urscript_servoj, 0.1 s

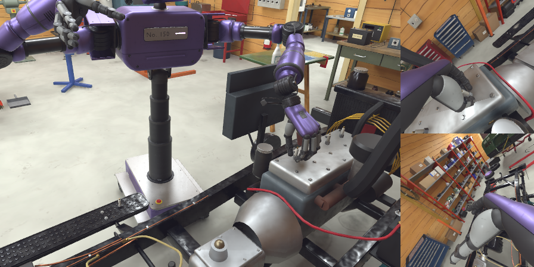R joints 73 75 -22 145 57 -98 148, 623 -459 1492, 85 46 -27, 43 -89 -14, 168, tips 26 -19 216, 37 182 218, 7 183 219, -22 184 213, -49 181 180. L joints 101 40 -117 90 58 -53 73, 913 356 901, -1 3 -100, -99 -11 1, 25, tips 27 -56 217, 37 -107 219, 7 -108 219, -22 -109 213, -48 -113 191. Torso joints 494. Camera 1799 -674 1677, -77 43 -47, 46 88 5
servoj([1.2769, 1.3107, -0.3779, 2.5288, 0.9958, -1.7039, 2.5765]) # right
rq_move(0) # right
set_thumb([0.026, -0.019, 0.216]) # right
set_index([0.037, 0.182, 0.218]) # right
set_middle([0.007, 0.183, 0.219]) # right
set_ring([-0.022, 0.184, 0.213]) # right
set_little([-0.049, 0.181, 0.180]) # right
servoj([1.7599, 0.6943, -2.0468, 1.5790, 1.0116, -0.9261, 1.2794]) # left
rq_move(217) # left
set_thumb([0.027, -0.056, 0.217]) # left
set_index([0.037, -0.107, 0.219]) # left
set_middle([0.007, -0.108, 0.219]) # left
set_ring([-0.022, -0.109, 0.213]) # left
set_little([-0.048, -0.113, 0.191]) # left
set_torso([0.494])

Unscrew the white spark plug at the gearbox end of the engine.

servoj([1.2811, 1.3065, -0.3814, 2.5282, 0.9936, -1.7119, 2.5763]) # right
set_thumb([0.026, -0.018, 0.216]) # right
servoj([1.7774, 0.7466, -2.0765, 1.5644, 1.1323, -0.7205, 0.9661]) # left
rq_move(216) # left
set_thumb([0.027, -0.057, 0.217]) # left
